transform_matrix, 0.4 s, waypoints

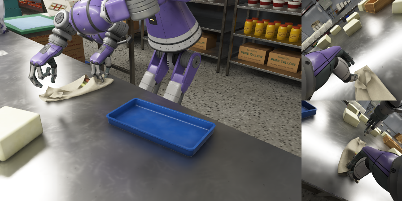R 341 13 15, 0 1 -100, 100 -1 0, 6, tips 15 33 124, 23 54 125, 6 53 125, -10 40 66. L 582 12 73, 0 0 -100, -100 2 0, 35, tips 15 -22 124, 23 -71 125, 6 -72 125, -10 -40 66. Base. Camera 944 931 466, -62 -64 -46, -72 69 0
right matrix: 0.009 1.000 0.002 0.341 1.000 -0.009 0.006 0.013 0.006 0.002 -1.000 0.015; gripper: 0.006; thumb: 0.015 0.033 0.124; index: 0.023 0.054 0.125; middle: 0.006 0.053 0.125; ring: -0.010 0.040 0.066
left matrix: -0.019 -1.000 -0.001 0.582 -1.000 0.019 -0.005 0.012 0.005 0.001 -1.000 0.073; gripper: 0.035; thumb: 0.015 -0.022 0.124; index: 0.023 -0.071 0.125; middle: 0.006 -0.072 0.125; ring: -0.010 -0.040 0.066
base: 0.000 0.000 0.000

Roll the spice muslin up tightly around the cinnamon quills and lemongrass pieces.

right matrix: 0.009 1.000 -0.001 0.341 1.000 -0.009 0.000 0.011 0.000 -0.001 -1.000 0.011; gripper: 0.000; thumb: 0.015 0.041 0.124; index: 0.024 0.048 0.125; middle: 0.006 0.047 0.125
left matrix: -0.019 -1.000 -0.001 0.583 -1.000 0.019 -0.005 0.012 0.005 0.001 -1.000 0.073; middle: 0.006 -0.073 0.125
